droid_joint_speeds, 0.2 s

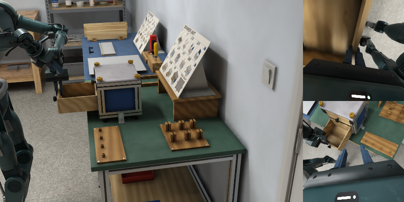R joints 67 109 -64 135 108 -49 -16, 353 -322 1151, 49 41 -77, 64 -77 0, 41. L joints 71 7 -97 101 70 -84 7, 327 -54 935, 0 -1 -100, -100 0 0, 10. Torso joints 504. Base. Camera 476 -1816 1641, 17 90 -41, 98 -19 -2

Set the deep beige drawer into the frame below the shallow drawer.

[0.00, 0.00, 0.00, 0.00, 0.00, 0.00, 0.00, 0.63, 0.00, 0.00, 0.01, -0.07, 0.01, 0.02, -0.07, 1.00, 0.000, 0.000, 0.000, 0.00]
